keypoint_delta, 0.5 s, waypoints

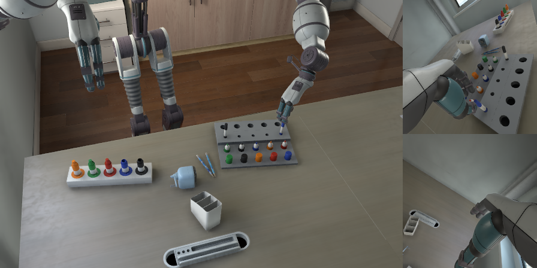R -265 565 811, 0 100 0, 25 0 -97, 119, tips 21 -14 152, 30 130 154, 6 130 155. L 360 1049 1171, -5 100 -5, 56 7 83, 23, tips 21 -36 153, 33 -80 155, 9 -80 155. Camera 1932, 1 70 71, 100 -1 0

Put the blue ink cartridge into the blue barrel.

R500500500 L501529501502500505497499497t500500500i499500500m500500500
